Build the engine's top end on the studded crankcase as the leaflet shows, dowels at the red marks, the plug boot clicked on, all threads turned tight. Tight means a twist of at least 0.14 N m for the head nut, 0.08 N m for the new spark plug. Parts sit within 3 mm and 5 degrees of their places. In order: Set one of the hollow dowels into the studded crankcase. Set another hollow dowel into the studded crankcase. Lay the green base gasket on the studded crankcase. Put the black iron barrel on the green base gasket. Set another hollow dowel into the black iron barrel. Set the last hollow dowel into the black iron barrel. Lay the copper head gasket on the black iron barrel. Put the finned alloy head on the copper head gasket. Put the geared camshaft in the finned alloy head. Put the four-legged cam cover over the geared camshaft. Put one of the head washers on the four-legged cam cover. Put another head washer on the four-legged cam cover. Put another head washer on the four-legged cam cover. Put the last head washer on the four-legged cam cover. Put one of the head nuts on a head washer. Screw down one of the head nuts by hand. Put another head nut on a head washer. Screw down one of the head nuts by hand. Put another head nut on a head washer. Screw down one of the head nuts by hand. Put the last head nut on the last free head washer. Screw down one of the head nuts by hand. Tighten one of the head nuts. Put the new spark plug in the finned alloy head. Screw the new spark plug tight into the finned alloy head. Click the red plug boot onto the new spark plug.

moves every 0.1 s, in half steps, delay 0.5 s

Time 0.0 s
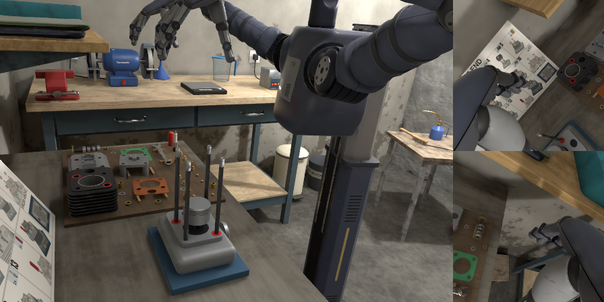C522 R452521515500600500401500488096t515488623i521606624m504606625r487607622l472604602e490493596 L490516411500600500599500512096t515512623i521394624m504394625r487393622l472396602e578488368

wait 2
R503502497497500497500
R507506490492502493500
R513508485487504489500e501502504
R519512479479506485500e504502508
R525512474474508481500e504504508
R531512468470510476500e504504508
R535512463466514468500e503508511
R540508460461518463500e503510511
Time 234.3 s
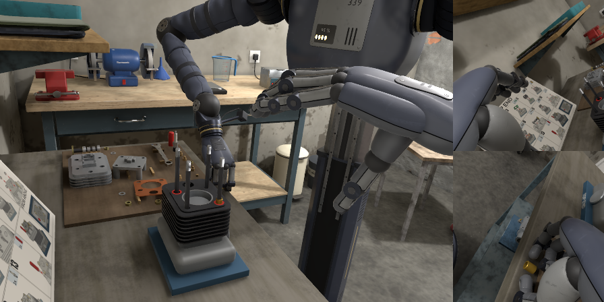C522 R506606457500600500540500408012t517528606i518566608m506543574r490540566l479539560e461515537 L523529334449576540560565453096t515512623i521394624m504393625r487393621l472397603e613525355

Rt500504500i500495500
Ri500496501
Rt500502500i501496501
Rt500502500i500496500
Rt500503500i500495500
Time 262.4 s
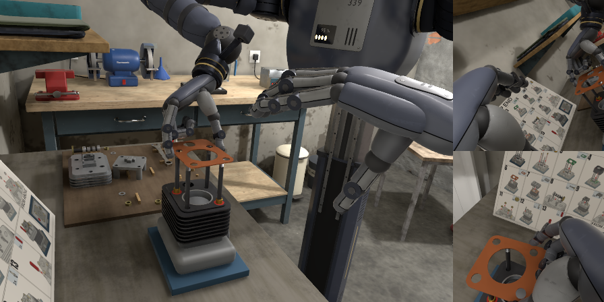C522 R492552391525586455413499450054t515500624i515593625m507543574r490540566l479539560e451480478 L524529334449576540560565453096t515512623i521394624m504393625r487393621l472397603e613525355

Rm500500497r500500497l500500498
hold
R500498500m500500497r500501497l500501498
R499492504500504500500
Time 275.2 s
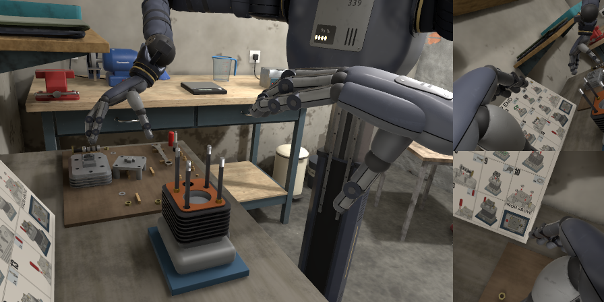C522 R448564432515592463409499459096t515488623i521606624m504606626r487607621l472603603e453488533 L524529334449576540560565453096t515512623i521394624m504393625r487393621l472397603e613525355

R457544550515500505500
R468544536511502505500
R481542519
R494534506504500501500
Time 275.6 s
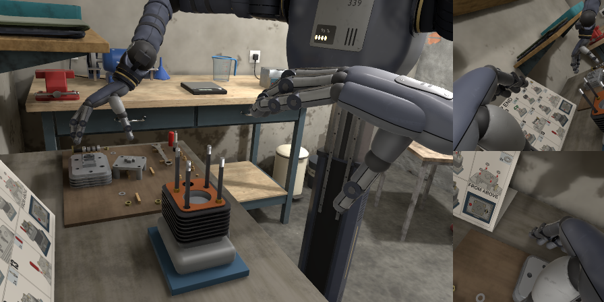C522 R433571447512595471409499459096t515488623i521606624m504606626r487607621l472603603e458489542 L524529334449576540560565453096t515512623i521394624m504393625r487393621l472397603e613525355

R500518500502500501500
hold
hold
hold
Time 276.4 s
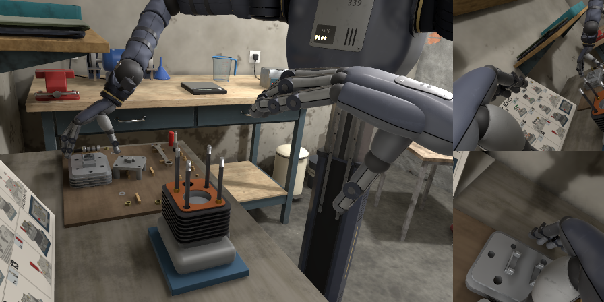C522 R422586459508598483409500459096t515488623i521606624m504606626r487607621l472604603e457491541 L523529334449576540560565453096t515512623i521394624m504393625r487393621l472397603e613525355

R487532500
R493528502
R499526504
R503526505
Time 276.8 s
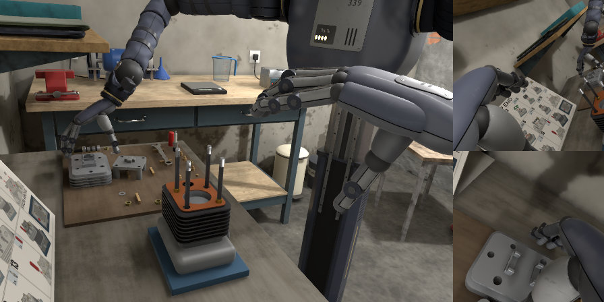C522 R422586459508598483409500459096t515488623i521606624m504606626r487607621l472604603e457491540 L524529334449576540560565453096t515512623i521394624m504393625r487393621l472397603e613525355

Rt500514503i500496501m500496499r500495500l500496502
Rr500494500
Ri500493501m500496500r500494500l500495502
Rt500514503i500494500m500494500r500494500l500495502
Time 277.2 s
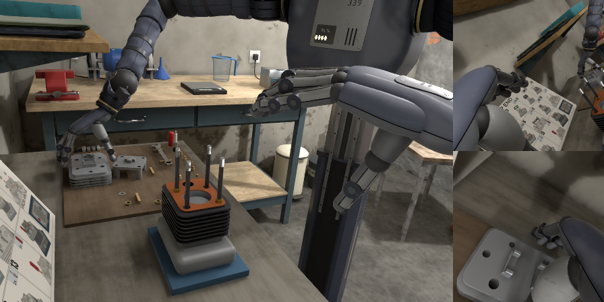C522 R419592459508598482409500459096t515484622i521606624m504606626r487607621l472604603e455493536 L524529334449576540560565453096t515512623i521394624m504393625r487393621l472397603e613525355

Ri500499500r500494500l500495502
Rm500501500r500499500l499494502
Rt499511503i500497501m500499500r500498501l499503499
Rt499524505i500489502m500496501r501497501
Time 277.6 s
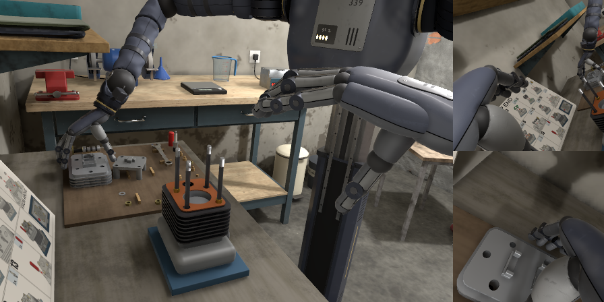C522 R419593459511598483409503459096t515484621i521603625m504603625r487604621l472600605e454493535 L524529334449576540560565453096t515512623i521394624m504393625r487393621l472397603e613525355

Rt500539504i499482501m500490500r501495501
Rt501551502i499478501m500489500r500495500
Rt501549501r500496500
hold
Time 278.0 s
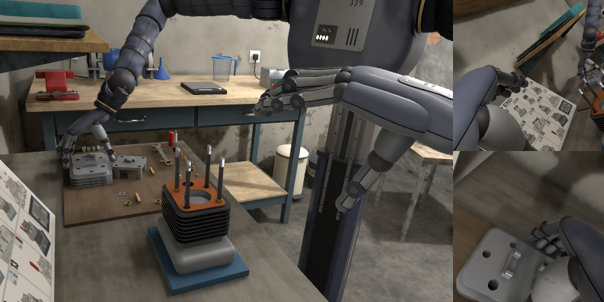C522 R419593459511598484409503458096t516486622i521600625m504598625r487598621l473590609e454493535 L524529334449576540560565453096t515512623i521394624m504393625r487393621l472397603e613525355

Rr500494501
hold
hold
R499502504
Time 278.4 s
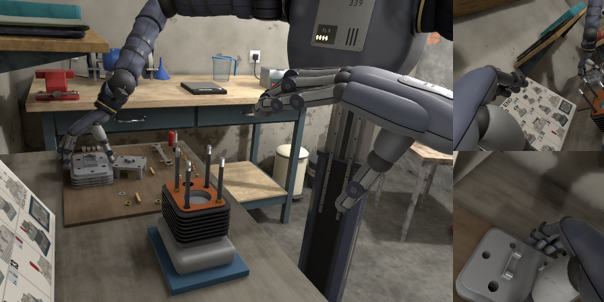C522 R419593459511598483409503459092t515489623i521596626m504596625r488597622l472593608e455493535 L524529334449576540560565453096t515512623i521394624m504393625r487393621l472397603e613525355

R501482503
R509454490
R525432481t501536496i500480500m500491500l500499500
R535416467t503530485i500472493m500474497r500497500l500493501
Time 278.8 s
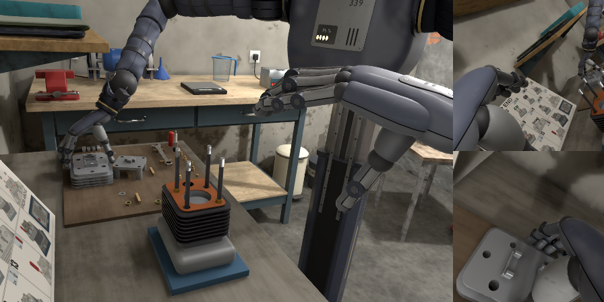C522 R419593459510598483409502459092t515490623i521596626m504597625r487597622l472593608e455493536 L524529334449576540560565453096t515512623i521394624m504393625r487393621l472397603e613525355

R545416457t502525486i500473492m500472496l500485501
R540438460t498490503i500495500m500499500r500497499l500497500
R519474479i500502503m500504502r500497499
Rm500499502r500496499l500499499
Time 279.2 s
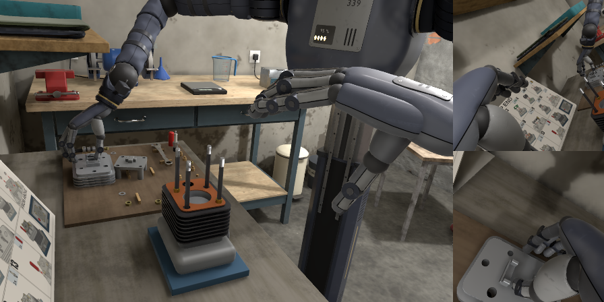C522 R420588458510598483409502459041t516528626i520580627m504589625r487592622l472593608e456492538 L523529333449576540560565453096t515512623i521394624m504393625r487393621l472397603e613525355

Rt499495502i500496500m500496500r500495500l500497500
Rt500501501i500494500m500495500r500495500l500496500
Ri500494500m500495500r500495500l500496500
Rt500502500i500495500m500495500r500495500
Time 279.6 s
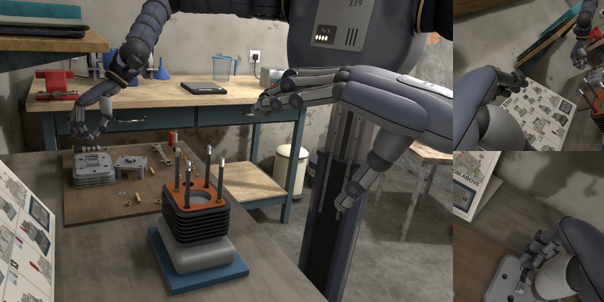C522 R429571450507598483409500460006t516545620i521560624m504571624r488588622l473582610e457489541 L524529334449576540560565453096t515512623i521394624m504393625r487393621l472397603e613525355

Rt500503500i500494500m500495500r500495500l500496500
R500500500t500503500m500495500r500495500l500496500
Rt500503500m500495500r500495500l500496500
Rt500503500m500495500r500495500l500496500
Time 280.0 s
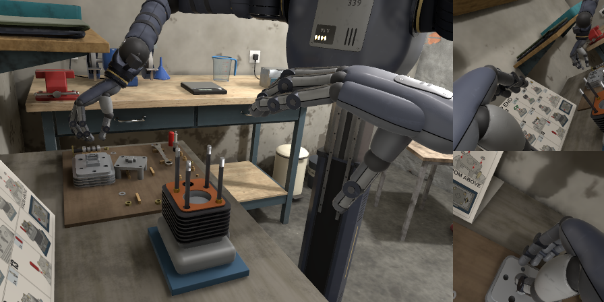C522 R428571450508598483409500459013t515535624i521557626m504567625r488582621l473580609e457489541 L523529334449576540560565453096t515512623i521394624m504393625r487393621l472397603e613525355

Rt500504500m500495500r500495500l500496500
Rt500504500m500495500r500495500l500496500
Rt500497500i500506500m500501500r500486500l500491500
R497502503i500506500l500491500
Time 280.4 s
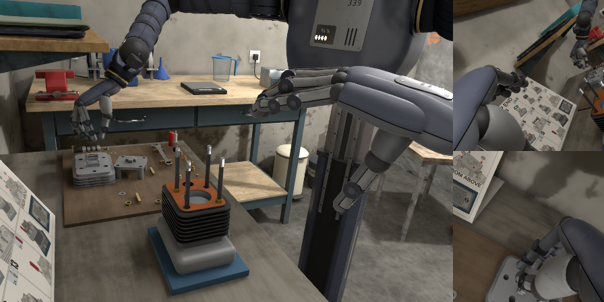C522 R428571450508598483409500459003t515538624i521552626m504560625r488576621l473575609e457489541 L523529334449576540560565453096t515512623i521394624m504393625r487393621l472397603e613525355

R496502505t500495500i500507500m500504500r500492500
R496504505t500495500i500505499m500504500r500500499l500499500
R496504505i501506499r500502500
R496504505t500495500i501507499m500505500r500505500l500504500
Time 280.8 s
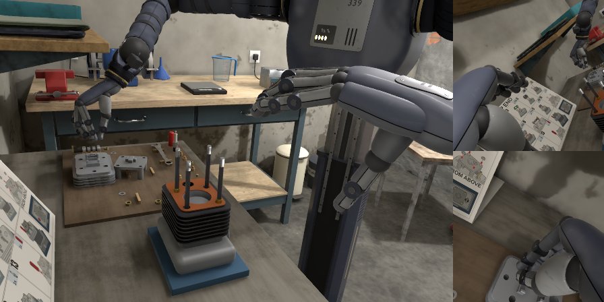C522 R429571450508598483409500459000t515540625i521552626m504554625r488569621l473569609e457489541 L524529334449576540560565453096t515512623i521394624m504393625r487393621l472397603e613525355

R496502505t500496500i500506500m500504500l500504500
R496502505t500494500i500506500m500506500r500506500l500506500
R496504505i500505500
R496504505t500494500i500506500m500506500r500505500l500505500
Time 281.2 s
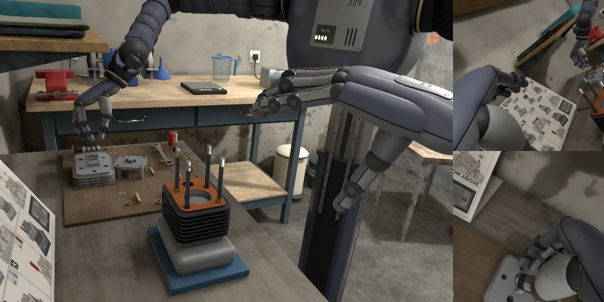C522 R428572451508598483409500460009t515534625i521557626m504559625r488560621l473562609e457489541 L524529334449576540560565453096t515512623i521394624m504393625r487393621l472397603e613525355

R496502505r500504500l500504500
R496502505t500494500i500505500m500505500r500505500l500506500
R496504505i500504500m500504500r500505500
R496504505t500494500i500505500m500505500r500505500l500505500
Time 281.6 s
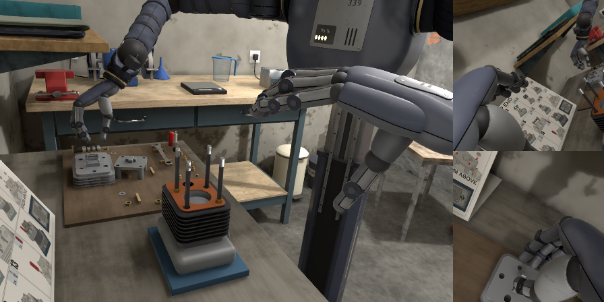C522 R427572452508598483409500459021t515529625i521565625m504565625r488566621l472568609e458489542 L524529334449576540560565453096t515512623i521394624m504393625r487393621l472397603e613525355

R496502505i500504500m500504500r500504500l500504500
R498502506t500494500i500505500m500506500r500505500l500505500
R498504506i500504500r500504500l500504500
R497504503t500494500i500506500m500505500r500506500l500505500
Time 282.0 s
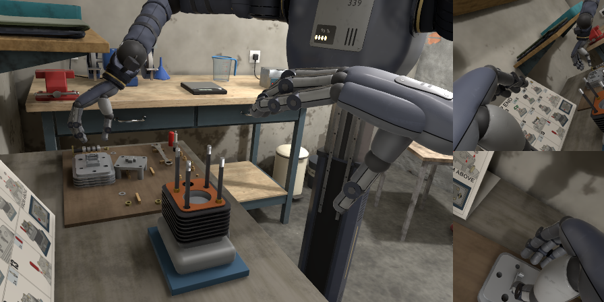C522 R426573453508598483409500459033t515523625i521571625m504571625r488571621l472574610e458489542 L524529334449576540560565453096t515512623i521394624m504393625r487393621l472397603e613525355

R497502503m500504500l500505500
R497502503t500494500i500506500m500505500r500506500l501504500
R496504505m500505500l500504500
R498504506t500494500i500505500m500506500r500505500l501503500
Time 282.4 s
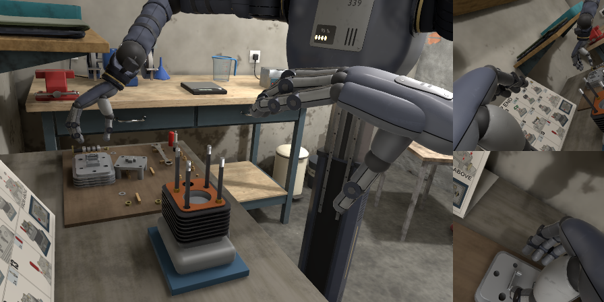C522 R425574454508598483409500459045t515517625i521577625m504577625r487577621l472579610e458489543 L523529334449576540560565453096t515512623i521394624m504393625r487393621l472397603e613525355

R498502508t501495500i500505500m500505500r500505500
R496502507t501495500i500506500m500505500r500505500l500505498
R496504505t500494500i500506500m500506500r500506500l499506498
R496504505t500495500i500505500r500505500l499506498
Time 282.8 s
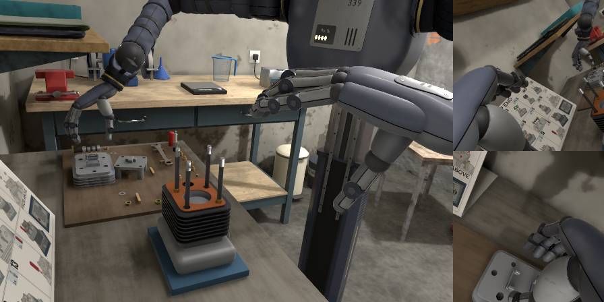C522 R425575455508598483409500459058t515511625i521583625m504583625r487584621l473585610e458490543 L523529334449576540560565453096t515512623i521394624m504393625r487393621l472397603e613525355

R496504505t500494500i500506500m501506500r500506500l499507497
R496504505t500495500m501505500r500505500l500505498
R498504506t500493500i500506500m500507500r500507500l500506497
R498506506
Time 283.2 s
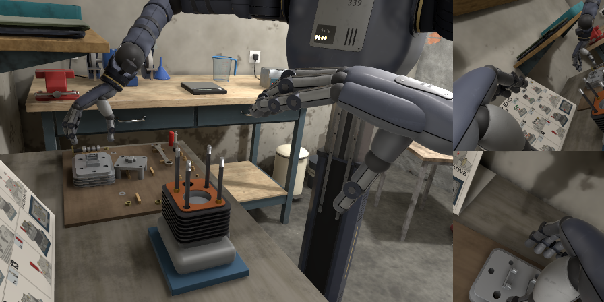C522 R424575456508598483409500459069t515505625i521589626m503589625r487589622l473589609e459490544 L524529334449576540560565453096t515512623i521394624m504393625r487393621l472397603e613525355

R496508505t500494499i500505500m500506500r500506500l500506497
R496508505i500504499
R499514504t500496499i500505499m500505500r500505500l499506497
R499522504t500497499
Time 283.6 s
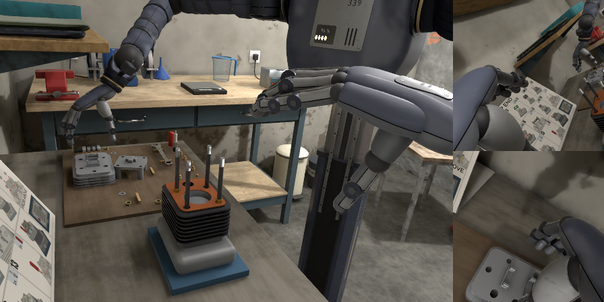C522 R423576457508598483409500459083t515498625i521596626m504596625r487596622l472595607e459490544 L523529334449576540560565453096t515512623i521394624m504393625r487393621l472397603e613525355

R499528502
R500532500
R499528502
R499514502
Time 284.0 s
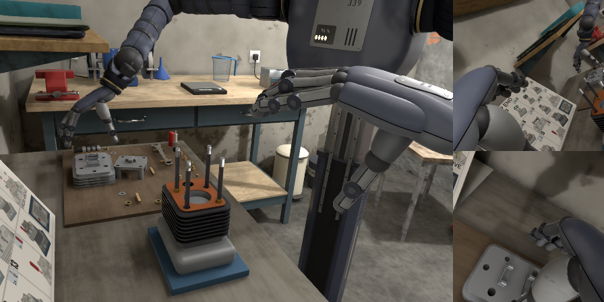C522 R422578458508598483409500459096t515491624i521603625m504603626r487604622l472602604e459490544 L524529334449576540560565453096t515512623i521394624m504393625r487393621l472397603e613525355

hold
hold
hold
hold
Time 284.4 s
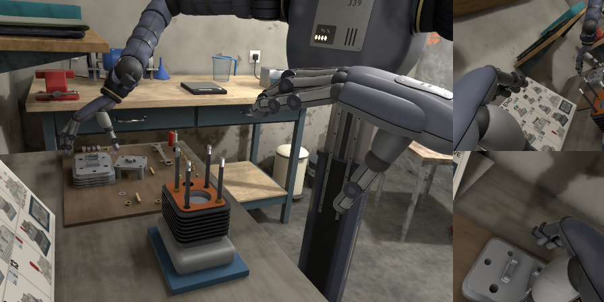C522 R422585459508598483409500459096t515488623i521606624m504606626r487607622l472604602e458491542 L524529334449576540560565453096t515512623i521394624m504393625r487393621l472397603e613525355

hold
hold
R499514504
R498528506500502500500
R498534506
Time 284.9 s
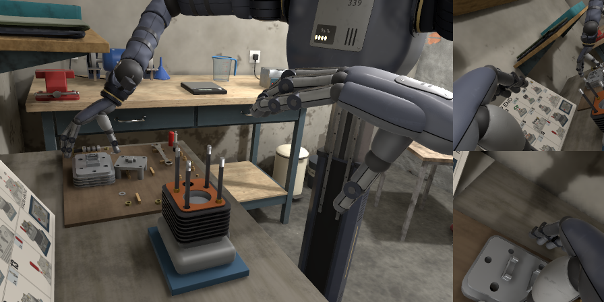C522 R422586459508598483409500459096t515488623i521606624m504606626r487607622l472604602e457492541 L524529334449576540560565453096t515512623i521394624m504393625r487393621l472397603e613525355

R496534505
R497530503
R499526504
R502526507
Rt500508503i500492502m500496500r500496500l500497502
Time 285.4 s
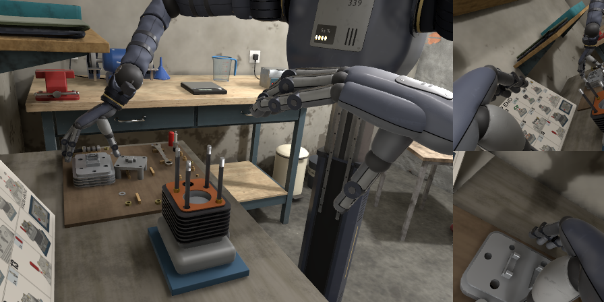C522 R422589460508598483408500460096t515488623i521606624m504606626r487607622l472604602e457493540 L524529334449576540560565453096t515512623i521394624m504393625r487393621l472397603e613525355

Rt500509503i500491501r500495500
Rm500496500r500495500l501496502
Ri500501500m500496500r500495500l501496502
Rm500496500r500495500
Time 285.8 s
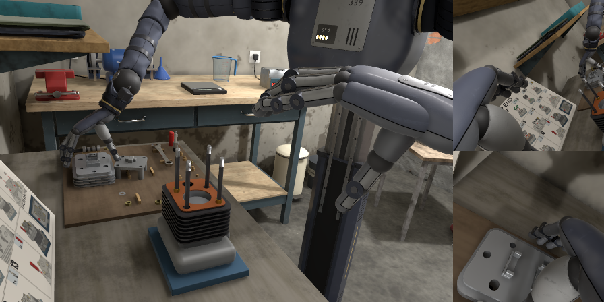C522 R421592460509598483408502460096t515484622i521606624m504606626r487607622l472604602e456494538 L524529334449576540560565453096t515512623i521394624m504393625r487393621l472397603e613525355

Rm500496500r500495500
Rt499507503i499496501m500499500r500499500l500497501
R505520506500502508500t499520505i499490501m500497500r500498500
R505520506t500535506i499483502m500493500r500496501l500498501
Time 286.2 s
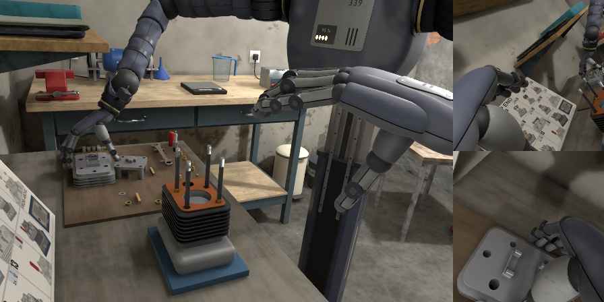C522 R421593460511598483408503460096t516484622i522599625m504602626r487601622l472600604e456494537 L524529334449576540560565453096t515512623i521394624m504393625r487393621l472397603e613525355

Rt500545505i499478501m500489500r501494501
Rt500544505i500479502
Rt499546503i501479500m500490500r500496500l500497501
Rt499545502i501479500r500497500l500497501
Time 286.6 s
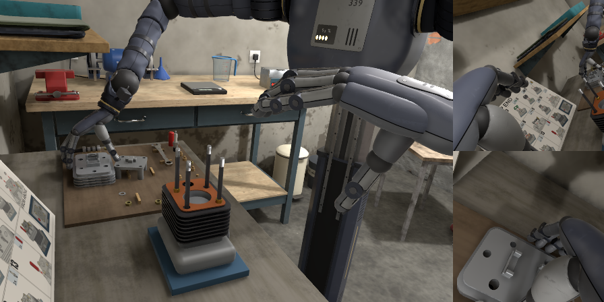C522 R421593460511598483408503460096t516484622i521600626m504599625r487599621l473597606e456494537 L524529334449576540560565453096t515512623i521394624m504393625r487393621l472397603e613525355

Rr500497500
Rt499545501i500480499m501492499r500496500l500498501
Rt498543500
Rr500496500
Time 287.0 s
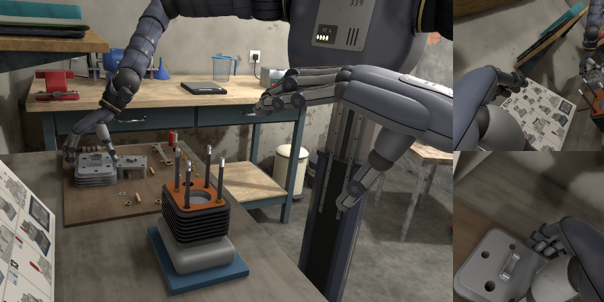C522 R421592460510598483409502460088t518490624i520593626m504593625r488594622l473596607e456494538 L524529334449576540560565453096t515512623i521394624m504393625r487393621l472397603e613525355

R503524505
R501510504
R500490500
R494462486e502488507
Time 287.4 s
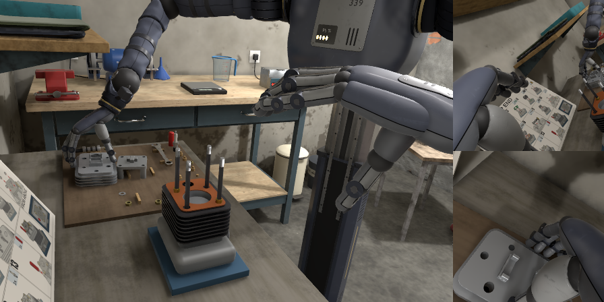C522 R421592460510598483409502459082t519494625i520591626m504591626r488591622l472592608e456494538 L524529334449576540560565453096t515512623i521394624m504393625r487393621l472397603e613525355

R492434470t500541498i500479499m500491499
R511434464t501524492i501485497m500491499r500496499l500495501
R528442456t502528484i500472492m500472496r500496499l500487501
R530460463t498496501i501497501m500496501r500496500l500495500
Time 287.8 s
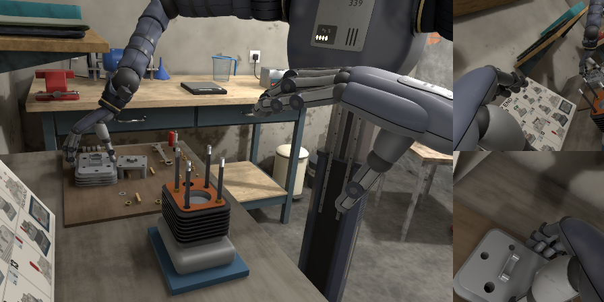C522 R421592460511598483408503460081t518496625i520592626m504592625r488591622l473591609e456494538 L524529334449576540560565453096t515512623i521394624m504393625r487393621l472397603e613525355

R514482481t497487505i501503502m500498501r500495500l500498499
Ri501503503m500499502r500495500l500497500
Rt499496502i500498501m500496501r500495500l500495500
Ri500496500m500495500r500495500l500495500
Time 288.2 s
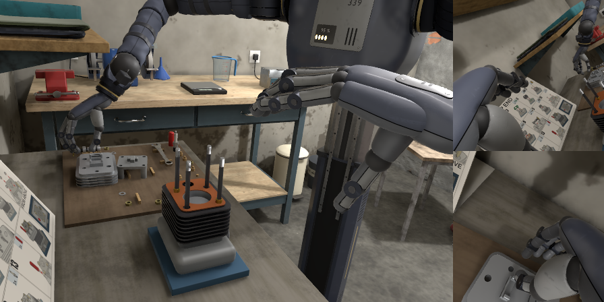C522 R422580454507598483408500461018t517541622i520567624m504580624r488585622l473587609e456491539 L524529334449576540560565453096t515512623i521394624m504393625r487393621l472397603e613525355

Rt500503501i500494500m500495500r500495500l500496500
Rt500503500i500494500m500494500r500495500l500495500
R500500500t500504500i500494500m500495500r500495500l500495500
Rt500505500i500493500m500495500r500495500l500495500
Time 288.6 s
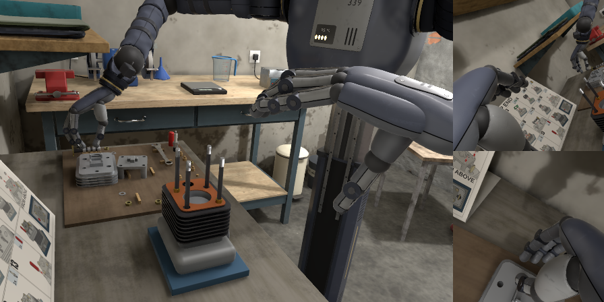C522 R425576450507598483408500461018t515535624i521564625m504572625r488580621l473582609e456490538 L523529333449576540560565453096t515512623i521394624m504393625r487393621l472397603e613525355

Rt500504500i500494500m500495500r500495500l500495500
Rt500504500m500495500r500495500l500495500
Rt500496500i500507500m500498500r499491501l500491500
R499500502i500506500r500491500l500492500
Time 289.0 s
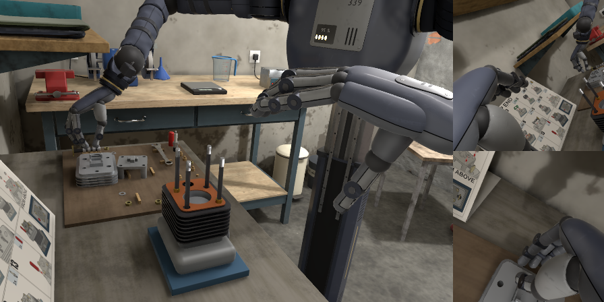C522 R425576450507598483408500461009t515537625i521557626m504563626r488573622l473574609e456490538 L524529334449576540560565453096t515512623i521394624m504393625r487393621l472397603e613525355

R498500506t500494500i500509501m500502500r500494500l500496500
R500502506t500495500i500504500m500503500r500499499
R500502506t500495500i500504499m500505500r500503500l500504500
R500500506t500496500i500503499r500504500
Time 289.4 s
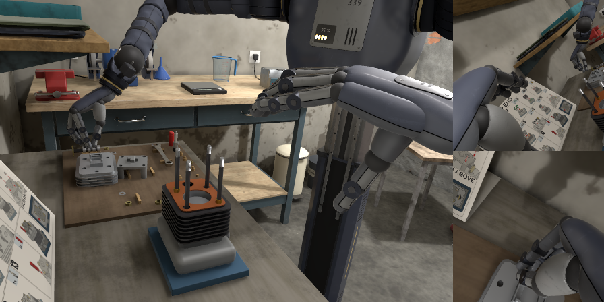C522 R425576450507598483408500461000t515540625i521552626m504557626r488567622l472568609e456490538 L524529334449576540560565453096t515512623i521394624m504393625r487393621l472397603e613525355

R500500506t500496500i500504500m500504500r500504500l500504500
Rt500495500i500505500m500504500r500504500l500504500
R499502504t500495500i500505500m500505500r500505500l500505500
R498502506t500495500i500505500m500505500r500505500l500505500
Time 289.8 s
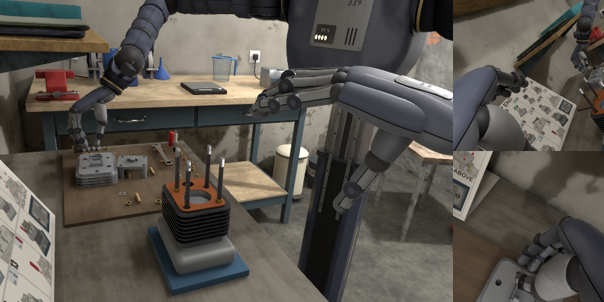C522 R425576451507598483408500461011t515534625i521560626m504560626r487560622l472562609e456490539 L523529334449576540560565453096t515512623i521394624m504393625r487393621l472397603e613525355

R500500508t500496500i500504500m500504500r500504500l500504500
R500500506t501495500i500505500m500505500r500505500l500505500
R501500504
R501502504t500495500i500505500m500505500r500505500l500505500
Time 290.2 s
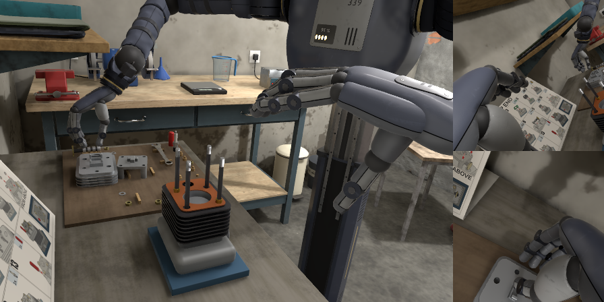C522 R425576452507598483408500461021t515529625i521565626m504565626r487565622l472567609e457490540 L524529334449576540560565453096t515512623i521394624m504393625r487393621l472397603e613525355

R500502506t500496500i500504500m500504500r500504500l500504500
R500500506t500494500i500505500m500505500r500505500l500505500
R501500504
R501500504t500494500i500505500m500505500r500505500l500505500
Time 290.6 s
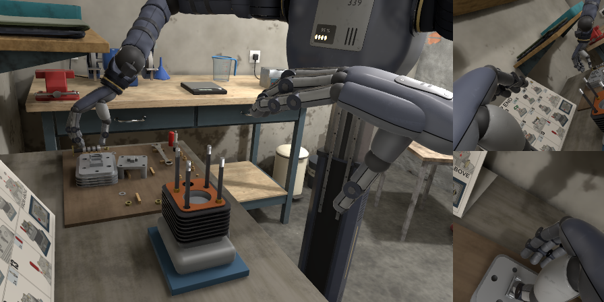C522 R424576453507598483408500461033t515523625i521571626m504571626r487572622l472573609e457490541 L524529334449576540560565453096t515512623i521394624m504393625r487393621l472397603e613525355

R500500506m500504500r500504500
R500500506t500494500i500506500m500506500r500506500l501504500
R500500506l501504500
R500500506t500494500i500506500m500506500r500506500
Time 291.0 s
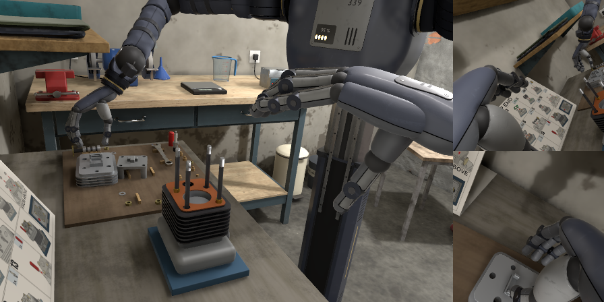C522 R424577455507598483408500461044t515517625i521576626m504576626r487577622l472579609e458490542 L523529334449576540560565453096t515512623i521394624m504393625r487393621l472397603e613525355

R500500506t500495500i500505500m500505500r500505500l500505499
R501500504t500494500i500505500m500506500r500505500l500505499
R501500504t500494500i500506500m500506500r500506500l500507498
R500500506t500495500i500505500m500505500r500505500l500505498
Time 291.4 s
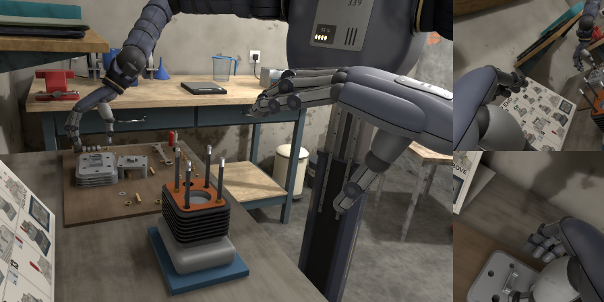C522 R424577456507598483408500461056t515511625i521582626m504582626r487583622l472584609e458490543 L524529334449576540560565453096t515512623i521394624m504393625r487393621l472397603e613525355

R500500506t500493500i500507500m500507500r500507500l500506498
R500502506
R500502506t500493500i500507500m500507500r500507500l499507497
R500504506
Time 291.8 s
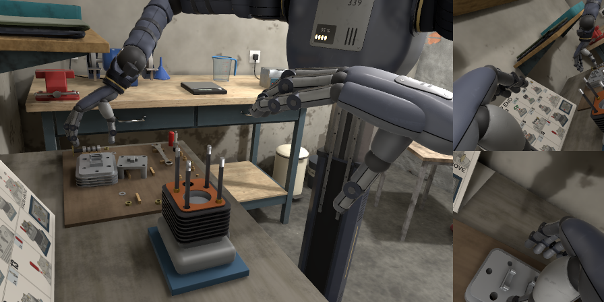C522 R424577457507598483408500461069t515505625i521589626m504589626r487589622l473591609e459490544 L524529334449576540560565453096t515512623i521394624m504393625r487393621l472397603e613525355

R500506506t500494499i500505499m500506500r500506500l499506497
R500508506
R501512504t500495499i500505499m500505500r500505500l500504498
R501520504
